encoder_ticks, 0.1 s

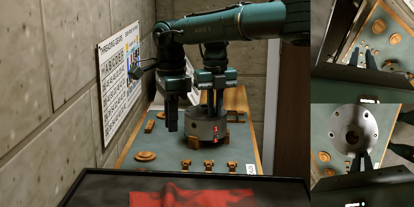R joints 93 6 -95 86 93 -86 150, 434 47 125, 0 -1 -100, -94 -34 0, 11. L joints 112 44 -118 84 107 -80 55, 527 280 168, 0 0 -100, 36 -93 0, 21. Torso joints 429. Base. Camera 406 1196 505, 16 -94 -30, -99 -16 -3
3100,2116,967,3025,3103,1069,3755,11,3323,2546,703,3001,3267,1138,2678,21,429,0,0,2048

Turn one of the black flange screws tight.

3111,2115,956,3023,3117,1078,3951,26,3324,2546,704,3000,3268,1137,2677,21,428,0,0,2048
